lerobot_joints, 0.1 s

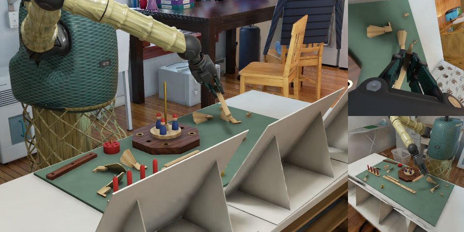R joints 123 28 51 107 -38 -29 -95, 726 68 169, 7 63 -78, 67 55 50, 15. Torso joints 572. Base. Camera 1742 -1377 702, -61 72 -34, 77 64 -2
{"j1.pos": 122.9, "j2.pos": 28.5, "j3.pos": 50.5, "j4.pos": 106.7, "j5.pos": -37.6, "j6.pos": -28.7, "j7.pos": -94.9, "grip.pos": 14, "t1.pos": 571.6, "forward.pos": 0.0, "left.pos": 0.0, "turn_left.pos": 0.0}

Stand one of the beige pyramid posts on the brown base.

{"j1.pos": 122.5, "j2.pos": 37.5, "j3.pos": 49.7, "j4.pos": 109.4, "j5.pos": -24.0, "j6.pos": -26.9, "j7.pos": -102.7, "grip.pos": 0, "t1.pos": 571.7, "forward.pos": 0.0, "left.pos": 0.0, "turn_left.pos": 0.0}
